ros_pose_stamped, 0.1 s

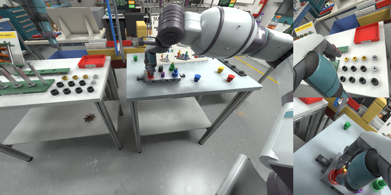R 620 -384 76, 0 1 -100, 92 -39 0, 8, tips 21 45 153, 33 73 154, 9 72 153. L 767 -45 266, 0 0 -100, -100 0 0, 119, tips 22 14 152, 30 -130 154, 6 -130 154. Base. Camera 239 -50 379, 55 -44 -71, -62 -78 0
right_pose: {position: {x: 0.6198, y: -0.3835, z: 0.0761}, orientation: {x: -0.834, y: -0.552, z: -0.002, w: 0.003}}
right_gripper: {position: 0.0077}
right_thumb: {thumb_x: 0.0208, thumb_y: 0.0446, thumb_z: 0.1526}
right_index: {index_x: 0.0335, index_y: 0.0731, index_z: 0.1541}
right_middle: {middle_x: 0.0088, middle_y: 0.0722, middle_z: 0.1534}
left_pose: {position: {x: 0.7672, y: -0.0448, z: 0.2656}, orientation: {x: -0.707, y: 0.707, z: 0.000, w: 0.000}}
left_gripper: {position: 0.1190}
left_thumb: {thumb_x: 0.0215, thumb_y: 0.0135, thumb_z: 0.1519}
left_index: {index_x: 0.0299, index_y: -0.1297, index_z: 0.1536}
left_middle: {middle_x: 0.0058, middle_y: -0.1302, middle_z: 0.1545}
base: {forward: 0.0000, left: 0.0000, turn_left: 0.000}

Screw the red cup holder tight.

right_pose: {position: {x: 0.6211, y: -0.3822, z: 0.0751}, orientation: {x: -0.926, y: -0.379, z: 0.000, w: -0.003}}
right_gripper: {position: 0.0000}
right_thumb: {thumb_x: 0.0245, thumb_y: 0.0643, thumb_z: 0.1459}
right_index: {index_x: 0.0319, index_y: 0.0656, index_z: 0.1517}
right_middle: {middle_x: 0.0084, middle_y: 0.0650, middle_z: 0.1504}
left_pose: {position: {x: 0.7680, y: -0.0451, z: 0.2649}, orientation: {x: -0.707, y: 0.707, z: 0.000, w: 0.000}}
